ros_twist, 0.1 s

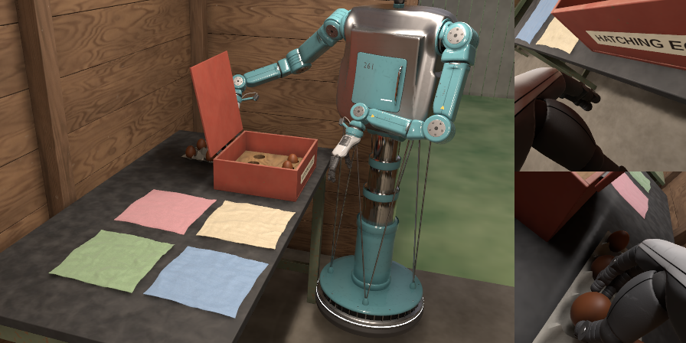R 264 -600 869, 0 0 -100, 94 34 0, 37, tips 15 20 124, 21 72 125, 4 73 125. L 270 -30 863, -10 0 -99, -99 0 10, 96, tips 15 12 123, 21 -106 124, 4 -106 125. Base. Camera 1791 937 1618, -68 -62 -39, -68 74 1

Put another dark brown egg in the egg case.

right_twist: {linear: {x: -0.028, y: 0.045, z: 0.116}, angular: {x: 0.01, y: -0.02, z: -0.09}}
right_gripper: {position: 0.023}
right_thumb: {thumb_x: -0.008, thumb_y: 0.019, thumb_z: -0.001}
right_index: {index_x: 0.000, index_y: 0.000, index_z: 0.000}
right_middle: {middle_x: 0.000, middle_y: 0.000, middle_z: 0.000}
left_twist: {linear: {x: 0.000, y: 0.000, z: 0.000}, angular: {x: 0.00, y: 0.00, z: 0.00}}
left_gripper: {position: 0.096}
left_thumb: {thumb_x: 0.000, thumb_y: 0.000, thumb_z: 0.000}
left_index: {index_x: 0.000, index_y: 0.000, index_z: 0.000}
left_middle: {middle_x: 0.000, middle_y: 0.000, middle_z: 0.000}
cmd_vel: {linear: {x: 0.000, y: 0.000}, angular: {z: 0.00}}
